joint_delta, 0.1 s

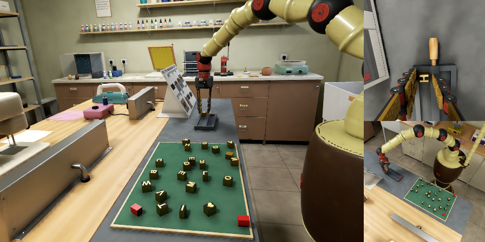R joints 30 50 14 58 1 57 46, 696 -380 52, 0 1 -100, -97 -24 0, 32. Torso joints 255. Base. Camera 246 772 400, 43 -84 -32, -89 -45 -4

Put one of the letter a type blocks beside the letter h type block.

R500489495502500515500504 B500500500
